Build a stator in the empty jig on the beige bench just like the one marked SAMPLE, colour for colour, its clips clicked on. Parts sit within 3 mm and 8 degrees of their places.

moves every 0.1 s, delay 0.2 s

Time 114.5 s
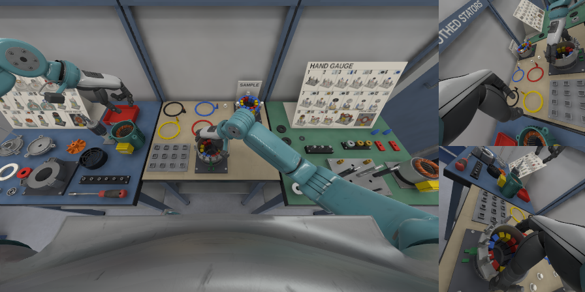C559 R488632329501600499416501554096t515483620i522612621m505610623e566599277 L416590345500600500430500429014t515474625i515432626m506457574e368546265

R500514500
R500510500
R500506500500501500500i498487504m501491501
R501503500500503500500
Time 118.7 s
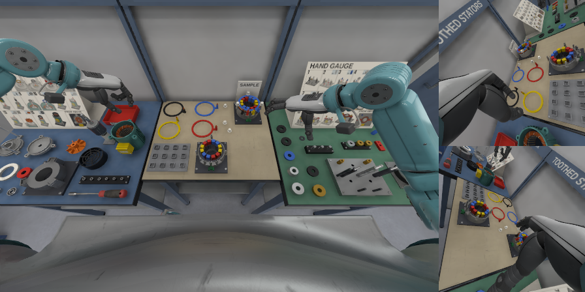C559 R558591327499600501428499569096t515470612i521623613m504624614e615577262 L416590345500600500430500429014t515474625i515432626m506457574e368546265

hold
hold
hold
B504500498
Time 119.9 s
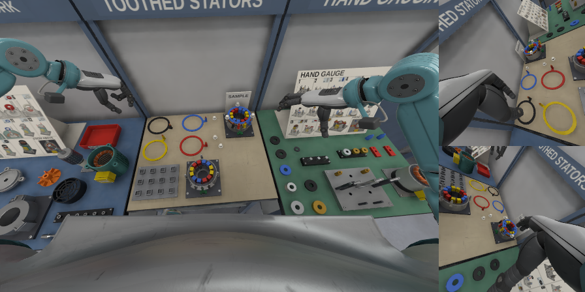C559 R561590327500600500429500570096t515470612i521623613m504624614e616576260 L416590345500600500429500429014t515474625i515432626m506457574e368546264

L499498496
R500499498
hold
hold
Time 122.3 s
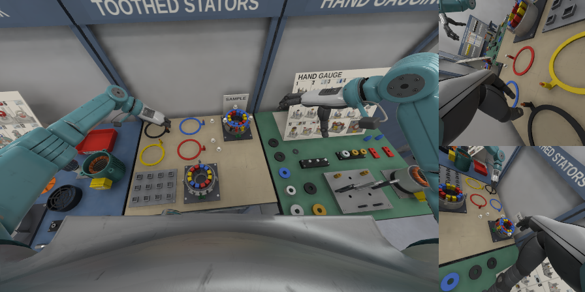C559 R561589327500600500429500570096t515470612i521623613m504624614e616576262 L431638363508594533403500524014t515474625i515432626m506457574e398572290

L499500500
hold
L499499500
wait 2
L500500500
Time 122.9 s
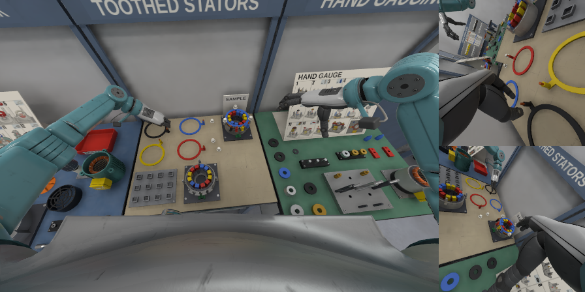C559 R561589327500600500429500570096t515470612i521623613m504624614e616576262 L431638363508594533403500524014t515474625i515432626m506457574e398572290

hold
L501502500
L503505501500501500500
L503509502
L502513502500501500500
L501515501
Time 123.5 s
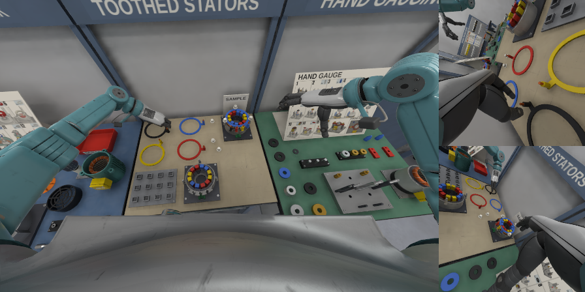C559 R561589327500600500429500570096t515470612i521623613m504624614e616576262 L432640364508594533403500524014t515474625i515432626m506457574e400573291

L500515500
L499512499
L500507499
L500502500
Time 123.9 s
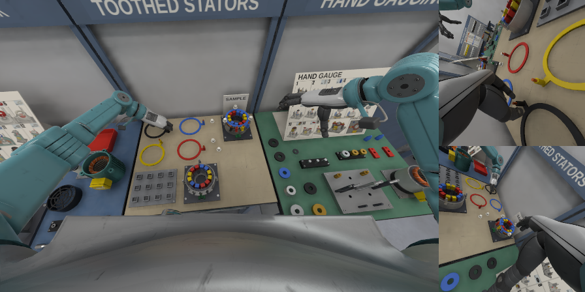C559 R561589327500600500429500570096t515470612i521623613m504624614e616576262 L432646364509594533403500525014t515474625i515432626m506457574e405574292

hold
hold
Lt500496500i500506500
Lt500494500i501508500
Lt500494500i501508500
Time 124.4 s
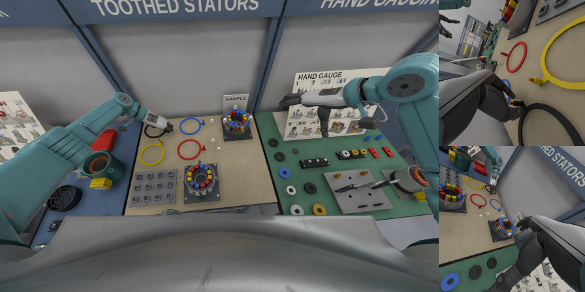C559 R561589327500600500429500570096t515470612i521623613m504624614e616576262 L432646364508594533403500525013t515473625i515433626m506457574e405574292

Lt500494499i501508499
Lt500495500i501508500
Lt500495500i501507500
Lt500498499i500504498
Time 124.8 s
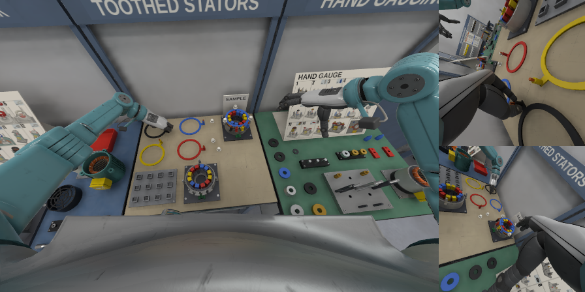C559 R561589327500600500429500570096t515470612i521623613m504624614e616576262 L432646364508594533403500525002t515467624i516442626m506457574e405574292

Lt501493497i501508496m500500498
Lt501488495i502512494m500500497
Lt501486496i502512495
Lt501486496i502513495m500500497
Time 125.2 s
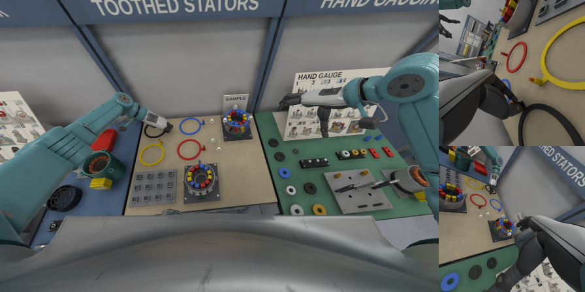C559 R561589327500600500429500570096t515470612i521623613m504624614e616576262 L432646364508594533403500525000t515466624i516445625m506456572e405574292

L500498500m500500497
L500496500m500500497
L500493500m500500497
L500490500e491494498
L500485500m500500497
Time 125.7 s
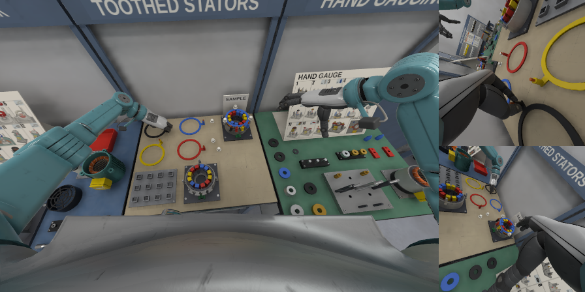C559 R561589327500600500429500570096t515470612i521623613m504624614e616576262 L432645364508594533403500525000t515465624i516444625m506456569e404574292

L500481500
L500477500m500500497
L500476500
L500484500m500499497
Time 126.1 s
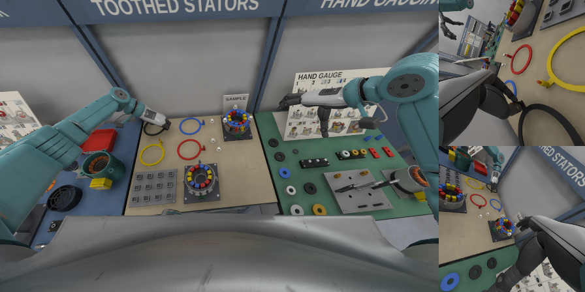C559 R561589327500600500429500570096t515470612i521623613m504624614e616576262 L432639364508594533403500525000t515466624i516445625m506456566e398571291

L500494500
hold
hold
hold
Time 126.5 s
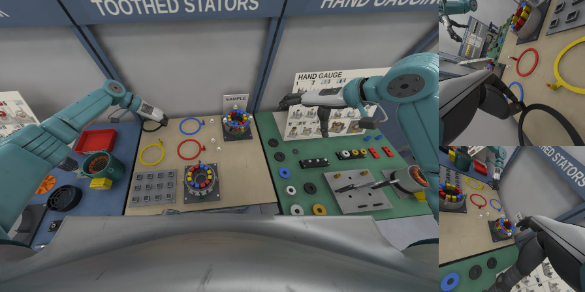C559 R561589327500600500429500570096t515470612i521623613m504624614e616576262 L432633364508594533403500525001t515466624i516445625m506455563e396570290

L507482485501515500500
L514467468501529501500
L520472453501535501500e483489492
L524487444500536501500e486495490
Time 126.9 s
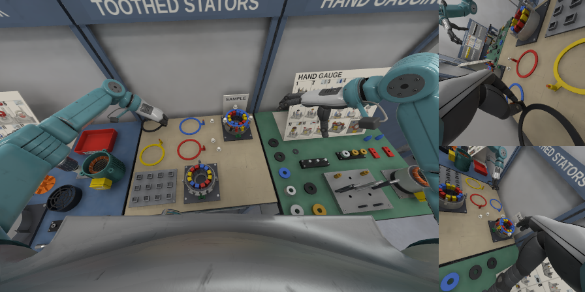C559 R561590327500600500429500570096t515470612i521623613m504624614e616576261 L434628360513594532408499538001t515466624i516445625m506455563e393567289

L527495440500536501500e489499491
L527497440500536501500
L527496440501536501500
L527496440501536500500
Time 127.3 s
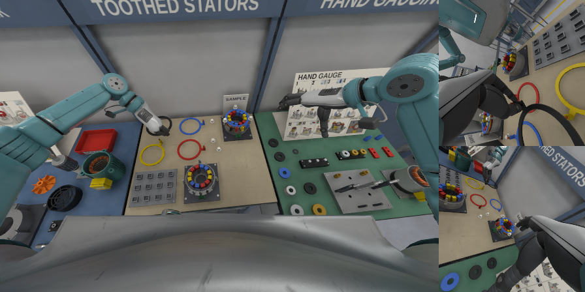C559 R561590327500600500429500570096t515470612i521623613m504624614e616576262 L445622336525594524438496579001t515466624i516445625m506455563e388566285

L527496440500536500500
L528496440500537500500
L529497440501537500500e514506509
L528498442501535500500e518507512
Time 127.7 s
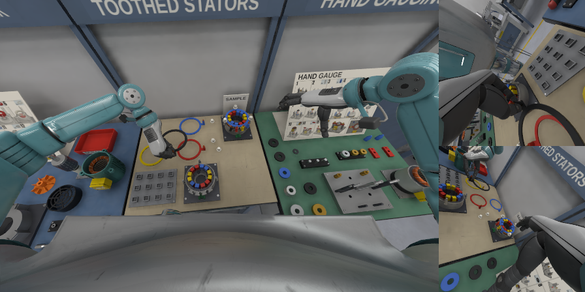C559 R561589327500600500429500570096t515470612i521623613m504624614e616576262 L456621311534594510486494599001t515466624i516445625m506455563e389568285

L525502448501531500500
L520507457500526500500
L512506474500516499500
hold
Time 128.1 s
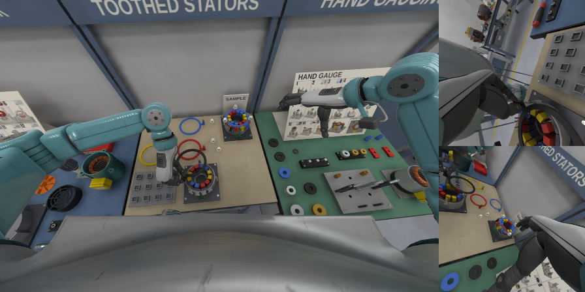C559 R561589327500600500429500570096t515470612i521623613m504624614e616576262 L467621287535594496533492594001t515466624i516445625m506455563e398572289

hold
L499500500499500500500
hold
L500503501
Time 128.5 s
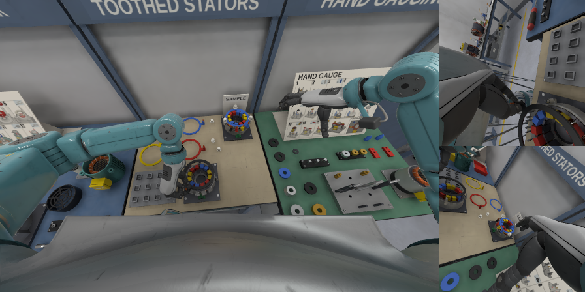C559 R561589327500600500429500570096t515470612i521623613m504624614e616576262 L469622283535593492542492590001t515466624i516445625m506455563e399573289

L500509503501500500500
L500512503
L500510501
L500506500
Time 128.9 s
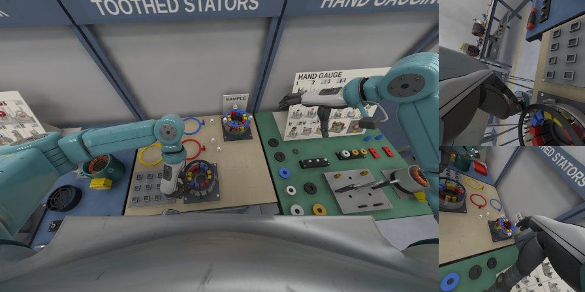C559 R561589327500600500429500570096t515470612i521623613m504624614e616576262 L469624284535593492542492590001t515466624i516445625m506455563e400574289

L500502500
hold
hold
L500501500
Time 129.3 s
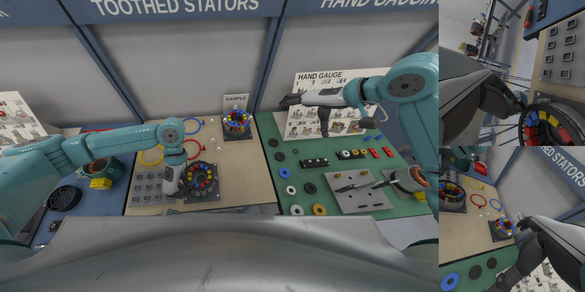C559 R561589327500600500429500570096t515470612i521623613m504624614e616576262 L469627284535593492542492590001t515466624i516445625m506455563e400575289

L501502500
L501505500t502486496i502512496
L500506500
hold
L500501500
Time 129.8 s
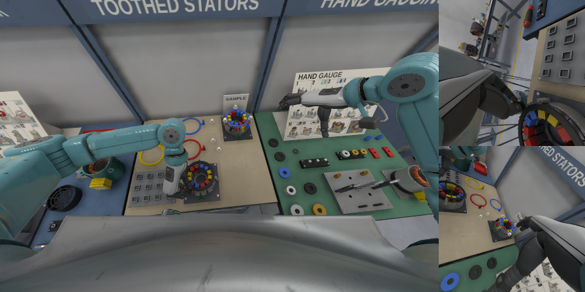C559 R561589327500600500429500570096t515470612i521623613m504624614e616576262 L469628284535593492542492590001t515466624i516444625m506455563e400576288

hold
hold
L500504500
L500507500
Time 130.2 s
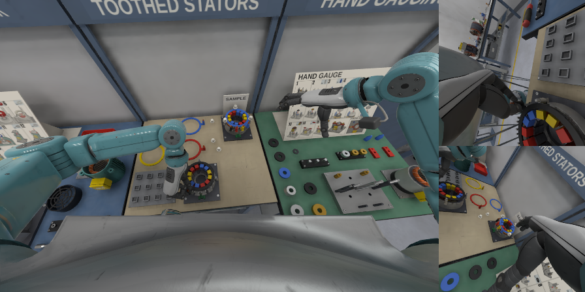C559 R561589327500600500429500570096t515470612i521623613m504624614e616576262 L469629284535593492542492590001t516465624i516444626m506455563e400576288

L500508500
L500507500
hold
L500502500
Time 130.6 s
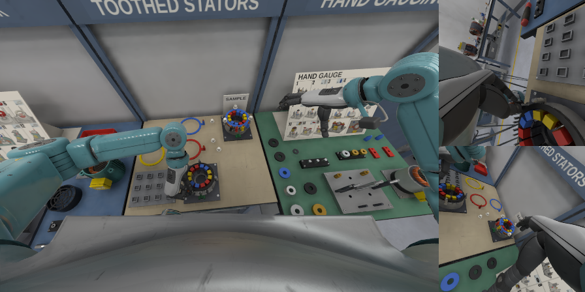C559 R561589327500600500429500570096t515470612i521623613m504624614e616576262 L469632284535593492542492590001t515465624i516444626m506455563e400577288

hold
hold
hold
Lt501493498i501506498
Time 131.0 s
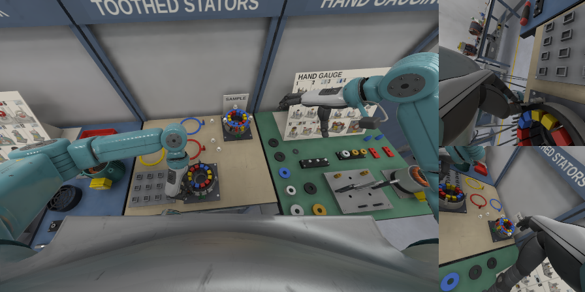C559 R561589327500600500429500570096t515470612i521623613m504624614e616576262 L469632284535593492542492590001t515465624i516444626m506455563e400577288

L499501500t501500500i500501500
Lt500501500i500499500
L500500500t500502500i500498500
L500497500i500498500
L500491502t501503500i500497500
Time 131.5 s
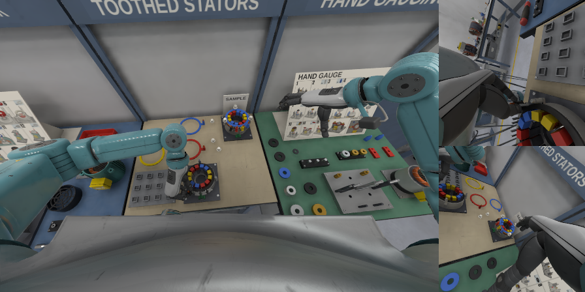C559 R561589327500600500429500570096t515470612i521623613m504624614e616576262 L469632284535593492542492590003t514467625i516442626m506455563e400577287

L501478507500494501500t501508500i499491500m500502503
L503469514500486503500t500506500m500503505
L506478524500476505500t500503500m500501507
L508494533500467506500m500500504
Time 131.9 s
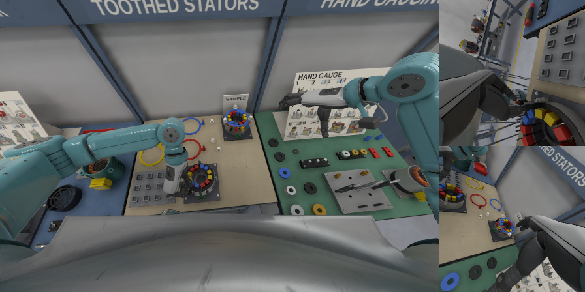C559 R561589327500600500429500570096t515470612i521623613m504624614e616576262 L470624287533594496533492594012t515473625i515435626m506457565e399574289

L508501538499463506500m500500503
L508502539498462506500m500500502
L509502539498462506500m500500502e503496504
L509502539497462506500m500500502
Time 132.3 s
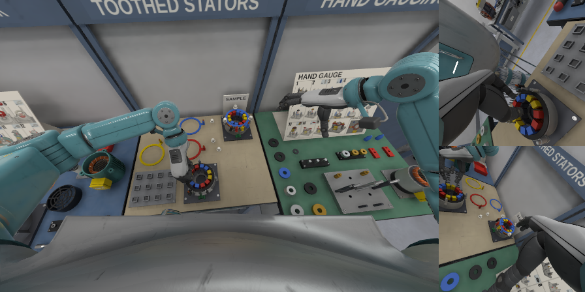C559 R561589327500600500429500570096t515470612i521623613m504624614e616576262 L473623302523597509483495598013t515473625i515432626m506458570e400573290

L509501540496463505500m500500502
L509502540496462504500m500500502
L508503540495462504500
L508505540495462503500m500499502
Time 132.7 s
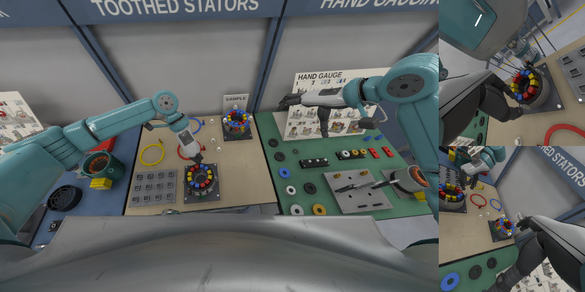C559 R561590327500600500429500570096t515470612i521623613m504624614e616576262 L476624319509599512434497575013t515473625i515432626m507458572e403573292

L508510538495462502500
L507518534494463501500
L504528525494465500500
L502534515496470499500e502513492
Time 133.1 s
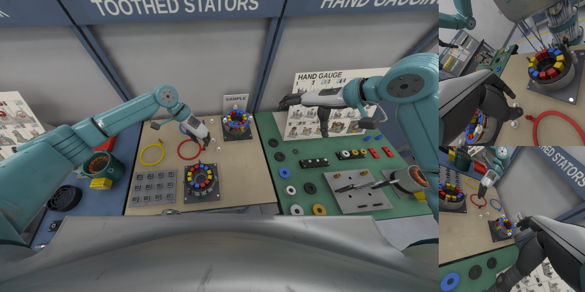C559 R561590327500600500429500570096t515470612i521623613m504624614e616576262 L479628335500600504404499529013t515473625i515433626m507457574e407575293

L501524506498482500500
hold
L500502499501499500500
hold
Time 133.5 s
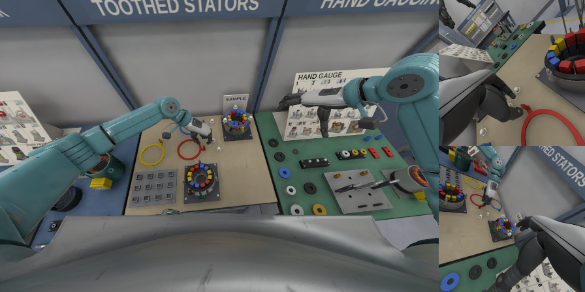C559 R561590327500600500429500570096t515470612i521623613m504624614e616576262 L479638339500600499400500500013t515473625i515433626m507457574e408578291

hold
L500508500
L501517499
L501521499
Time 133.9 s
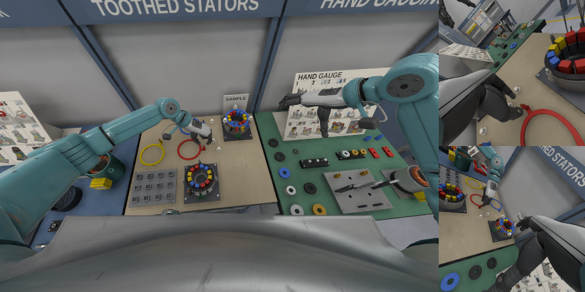C559 R561590327500600500429500570096t515470612i521623613m504624614e616576262 L479639339500600500400500500013t515473625i515433626m507457574e408579291

L500519499
L500512499
hold
L500501500
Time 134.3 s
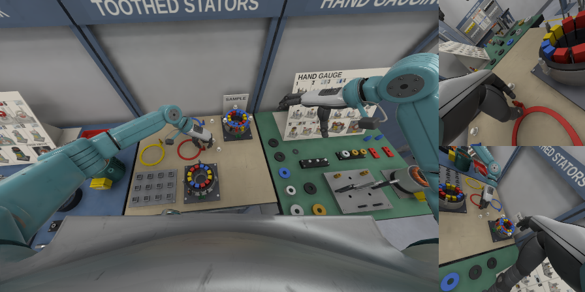C559 R561590327500600500429500570096t515470612i521623613m504624614e616576262 L479646339500600500400500500013t515473625i515433626m507457574e410582290

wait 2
Lt500494500i500507500
hold
Li501508500
Lt500495500i501508500
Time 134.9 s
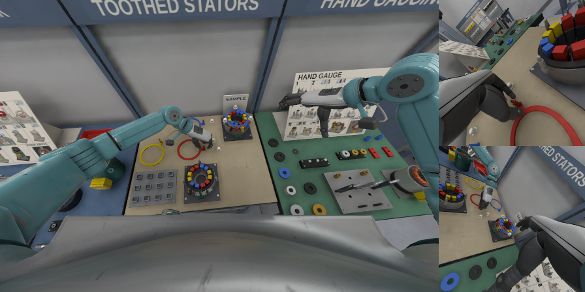C559 R561590327500600500429500570096t515470612i521623613m504624614e616576262 L479647339500600500400500500010t515471625i515435626m507457574e410582290

Lt500495500i501508500
Lt500495500i501508499
Lt500497499i501506498
Lt501493497i502509496m500500498
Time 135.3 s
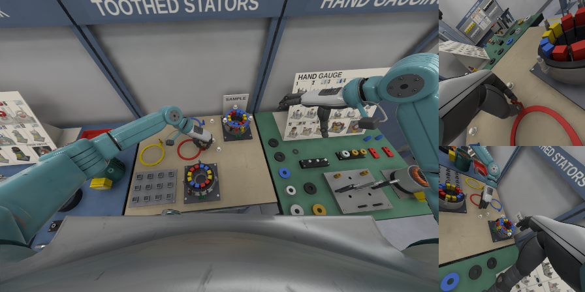C559 R561590327500600500429500570096t515470612i521623613m504624614e616576262 L479647339500600500400500500001t515466625i516443627m507457574e410582290

Lt501488495i502512495m500500497
Lt501487496m500500497
L500499500m500500497
L500497500t501489497m500500497
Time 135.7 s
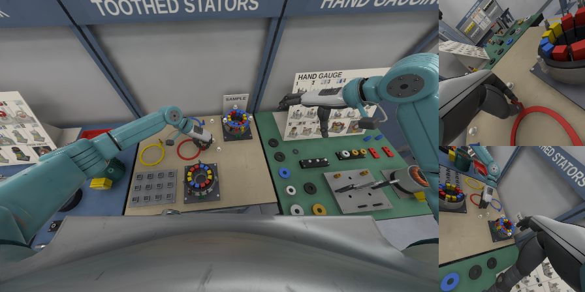C559 R561590327500600500429500570096t515470612i521623613m504624614e616576262 L479647339500600500400500500000t515466624i516444626m507457572e410582290

L500494500m500500497
L500491500
L500487500m500500497
L500483500
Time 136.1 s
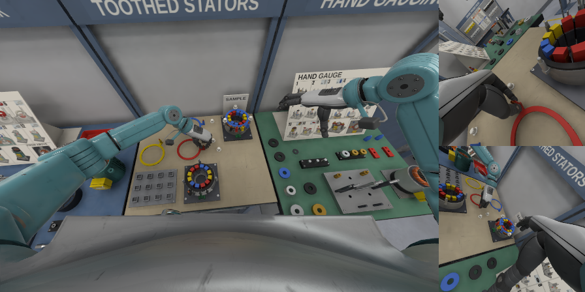C559 R561590327500600500429500570096t515470612i521623613m504624614e616576262 L479645339500600500400500500000t515466624i516445626m507456569e410581290

L500479500
L500476500t501488496m500500497
L500480500
L500489501
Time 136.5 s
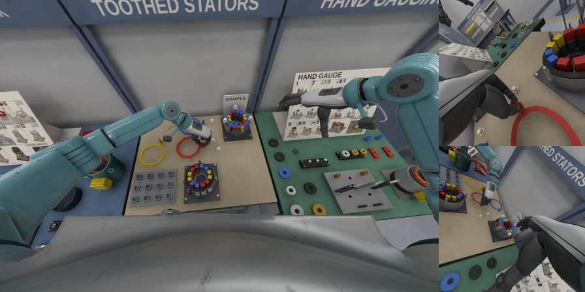C559 R561590327500600500429500570096t515470612i521623613m504624614e616576262 L479637339500600500400500500001t515466625i516445626m507456566e407578291

Lm500499498
hold
hold
hold
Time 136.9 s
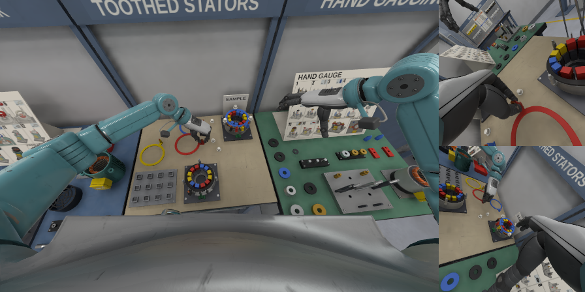C559 R561590327500600500429500570096t515470612i521623613m504624614e616576262 L479633339500600500400500500001t515466624i516445626m507456563e406577291

L500484488500516501500
L499470475500532501500
L498472463501539501500
L498484454500540502500e498491505
